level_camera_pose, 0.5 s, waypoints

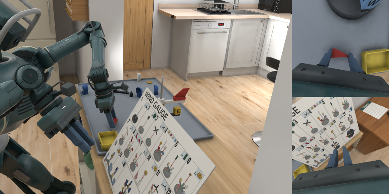R -127 405 594, 66 74 -13, -19 0 -98, 16. L -111 588 1037, 26 97 -1, -3 0 -100, 49. Base. Camera 1450, 2 41 91, 100 -4 0
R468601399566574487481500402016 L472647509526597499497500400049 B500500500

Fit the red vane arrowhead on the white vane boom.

L480623507520597483442498419039
